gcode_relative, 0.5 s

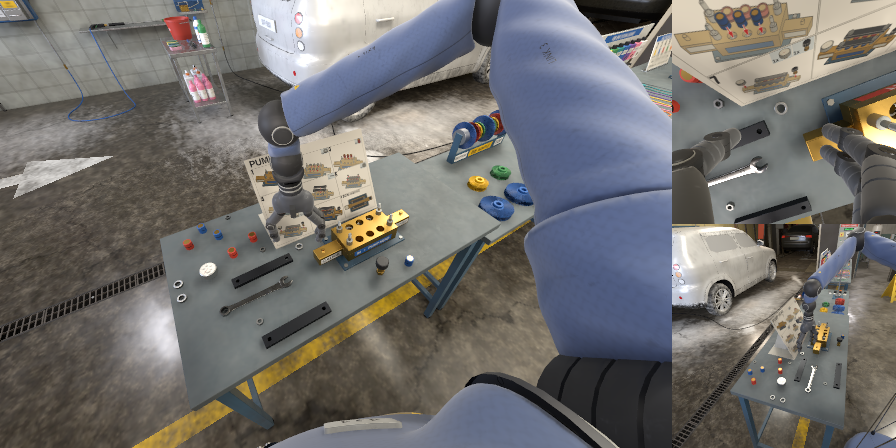R 672 -48 97, 0 0 -100, -15 -99 0, 106, tips 0 -68 177, 15 59 178, -15 60 178. Base. Head -15 46. Camera 135 -25 696, 67 -18 -72, -26 -97 0

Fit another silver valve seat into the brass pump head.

G91 G1 X9.3 Y3.8 Z-35.1 A-0.1 B0.2 C11.7 S69.5
M100 (thumb) 0.0 13.1 -1.0
M100 (index) 0.0 -17.7 -16.7
M100 (middle) 0.0 -17.4 -12.2
